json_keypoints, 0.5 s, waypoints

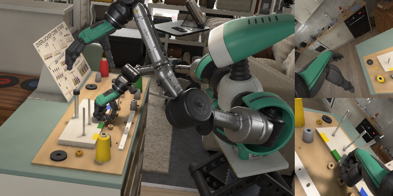R 522 -200 887, 0 1 -100, 98 17 0, 0, tips 17 35 106, 19 54 108, 7 43 74, -10 40 66, -21 39 59. L 584 121 1252, 0 0 -100, -100 0 0, 96, tips 15 12 123, 21 -106 124, 4 -106 125, -13 -107 122, -28 -104 102. Base. Camera 602 1126 1627, -17 -89 -43, -99 15 8
{"right": {"points": [522.9, -201.5, 1007.1, 512.5, -202.2, 887.2, 532.2, -198.7, 887.1], "thumb": [17.4, 35.1, 106.1], "index": [18.9, 54.1, 107.8], "middle": [6.5, 43.3, 73.7], "ring": [-9.7, 40.4, 65.5], "little": [-21.4, 38.7, 59.1]}, "left": {"points": [583.8, 121.0, 1371.6, 526.0, 120.7, 1251.6, 642.0, 120.8, 1251.7], "thumb": [15.1, 12.0, 123.1], "index": [21.1, -105.6, 124.2], "middle": [4.0, -106.2, 125.3], "ring": [-12.5, -106.9, 121.5], "little": [-28.1, -104.4, 102.2]}, "base": [0.0, 0.0, 0.000]}

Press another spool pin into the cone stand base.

{"right": {"points": [524.1, -205.3, 1031.8, 513.7, -206.0, 911.8, 533.4, -202.5, 911.7], "thumb": [17.8, 39.7, 104.4], "index": [19.3, 49.9, 106.3], "middle": [6.6, 43.4, 68.4], "ring": [-9.7, 40.4, 60.2], "little": [-20.9, 39.5, 54.8]}, "left": {"points": [584.0, 121.0, 1371.6, 526.2, 120.7, 1251.5, 642.2, 120.8, 1251.7]}, "base": [-0.1, 0.0, 0.000]}
